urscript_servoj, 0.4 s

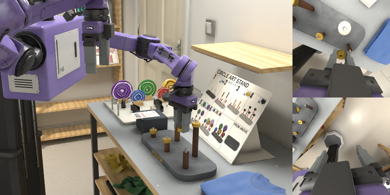R joints 154 70 61 128 78 130 -170, 336 -255 429, 0 0 -100, 0 -100 0, 94. L joints 80 11 93 72 -65 -107 146, 541 -5 164, -1 1 -100, 77 -63 -1, 28. Torso joints 815. Base. Camera 707 -1243 665, -22 93 -30, 97 23 0
servoj([2.6793, 1.2225, 1.0716, 2.2289, 1.3680, 2.2654, -2.9731]) # right
rq_move(0) # right
servoj([1.3901, 0.1878, 1.6237, 1.2518, -1.1404, -1.8757, 2.5465]) # left
rq_move(179) # left
set_torso([0.815])
set_base([0.000, 0.000, 0.0000])

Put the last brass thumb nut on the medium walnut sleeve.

servoj([2.6775, 1.2207, 1.0735, 2.2291, 1.3713, 2.2625, -2.9693]) # right
servoj([1.4161, 0.0095, 1.6103, 0.9956, -1.1396, -1.8395, 2.7001]) # left
rq_move(199) # left
set_base([0.000, 0.000, -0.0004])
